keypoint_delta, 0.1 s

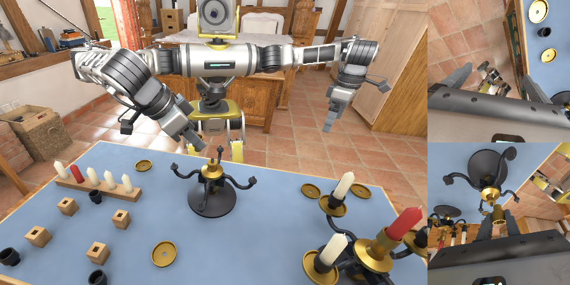R -36 275 387, 51 82 25, -43 0 90, 26. L 395 322 570, 0 100 0, -67 0 -74, 110. Base. Camera 488, 1 59 81, 100 -1 0

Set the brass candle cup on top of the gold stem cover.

R513505498489500523510500478 L500500500 B500500500
